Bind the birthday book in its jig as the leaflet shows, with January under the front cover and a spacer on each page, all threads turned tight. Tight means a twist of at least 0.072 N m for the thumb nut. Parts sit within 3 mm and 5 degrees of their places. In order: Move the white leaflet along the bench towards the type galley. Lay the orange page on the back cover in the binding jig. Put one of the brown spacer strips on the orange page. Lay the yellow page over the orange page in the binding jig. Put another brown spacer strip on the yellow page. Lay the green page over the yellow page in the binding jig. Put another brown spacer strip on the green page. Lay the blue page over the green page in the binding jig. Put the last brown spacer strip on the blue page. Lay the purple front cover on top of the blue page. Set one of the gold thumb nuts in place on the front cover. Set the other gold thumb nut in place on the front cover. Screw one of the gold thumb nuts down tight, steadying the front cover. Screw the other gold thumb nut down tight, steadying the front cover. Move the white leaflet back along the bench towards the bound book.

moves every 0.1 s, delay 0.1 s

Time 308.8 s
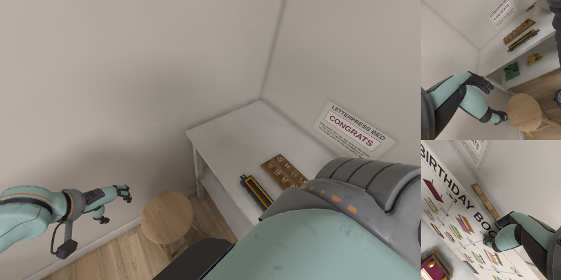C550 R646615253470592475570539560000t513536603i517547604m503546605e586600226 L441622293500600500443500418052t513493604i518428606m503428605e380574218 E460549

R503505504e501508512
R507503507e505506514
R509502509e507503512
R509502509e507502511
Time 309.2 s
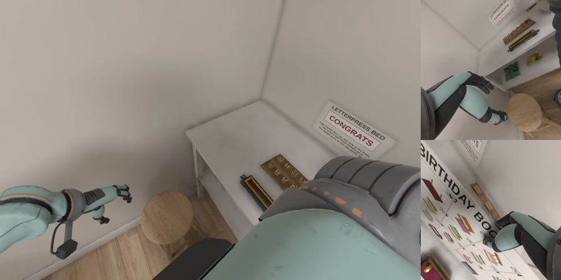C550 R649618255470592475570539560000t513536603i517547604m503546605e588603231 L441622293500600500443500418052t513493604i518428606m503428605e380574218 E460549

R509502509e506501511
R508502508
R507502508
R507502507
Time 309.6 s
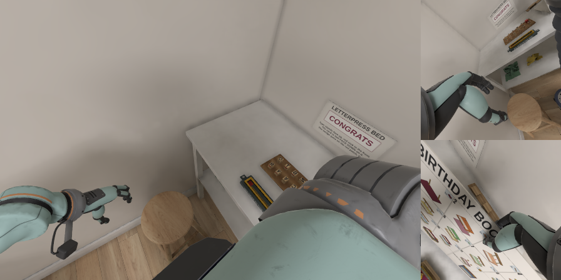C550 R653620259470592475570539560000t513536603i517547604m503546605e590603236 L441623293500600500443500418052t513493604i518428606m503428605e380574218 E460549

R506502507
R506502507
R506502506
R505502505500500499500t501513495i500492497m501494498
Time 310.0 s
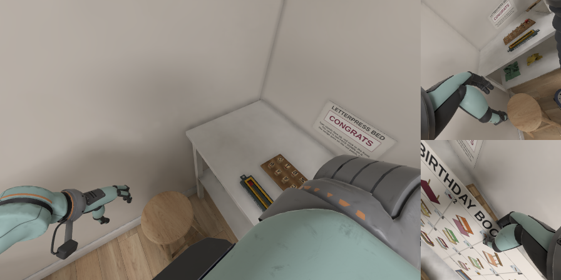C550 R657622262470592475570539560000t513537603i517547605m503547605e593603240 L441623293500600500443500418052t513493604i518428606m503428605e380574218 E460549

Rt500504498i500497499m500498499
Rt500499500i500501500m500501500
Rt500499500
Rt500498500i500502500m500502500
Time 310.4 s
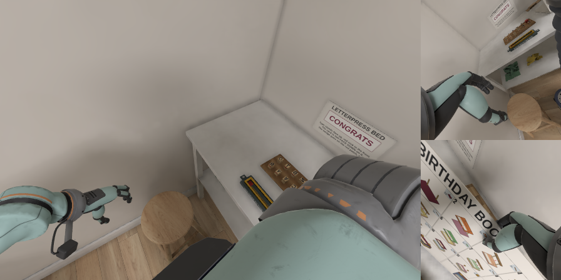C550 R658622262470592475570539560001t513535603i518549605m503548605e593603240 L441623293500600500443500418052t513493604i518428606m503428605e380574218 E460549

Rt500498500i500502500m500502500
Rt500493500i500506500m500506499
Rt500486501i500513500m500512499
Rt500481501i500517500m500516499
Ri500512500m500512500
